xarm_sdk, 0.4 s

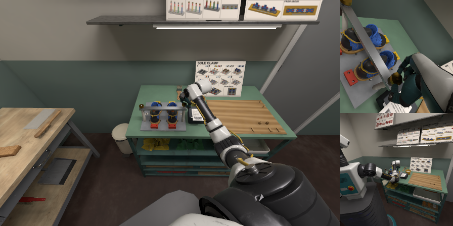R 544 -434 165, 0 0 -100, 100 -1 0, 14, tips 16 26 107, 17 66 108, 7 45 63, -10 43 56, -22 42 51. Base. Head -30 45. Camera 63 -47 709, 61 -35 -71, -50 -87 0
arm.set_servo_cartesian([544.4, -433.8, 165.3, 180.0, -0.1, 89.6])
arm.set_gripper_position(128)
arm.move_thumb(16.2, 25.9, 106.7)
arm.move_index(17.3, 66.3, 107.7)
arm.move_middle(6.7, 44.6, 63.0)
arm.move_ring(-10.3, 43.0, 56.0)
arm.move_little(-22.0, 42.2, 50.7)
base.move(0.0, 0.0, 0.0)
head.move(-30.0, 44.9)

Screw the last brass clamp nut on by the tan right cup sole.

arm.set_servo_cartesian([544.5, -433.2, 161.2, 179.9, -0.1, 89.6])
arm.set_gripper_position(2)
arm.move_thumb(16.9, 31.6, 104.3)
arm.move_index(18.6, 57.5, 104.0)
arm.move_ring(-10.4, 43.3, 55.9)
arm.move_little(-21.5, 42.2, 50.6)
base.move(-0.1, -0.1, 0.0)
head.move(-29.9, 44.9)
